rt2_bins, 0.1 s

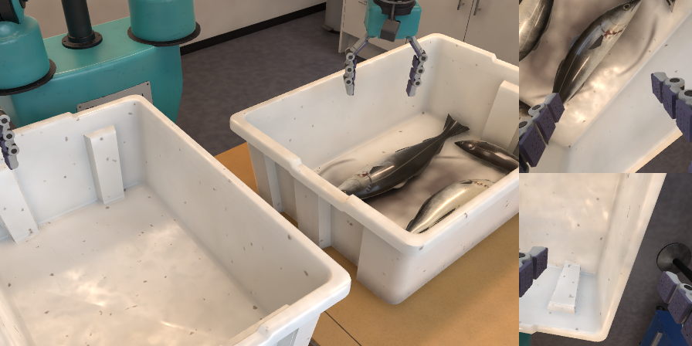R 436 -361 250, 0 1 -100, 0 -100 -1, 116. L 580 313 223, 0 -1 -100, -65 -76 1, 98. Camera 1125 -401 700, -62 49 -61, 62 78 0

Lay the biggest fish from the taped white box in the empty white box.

0 126 126 127 128 128 128 0 132 134 123 128 128 113 40
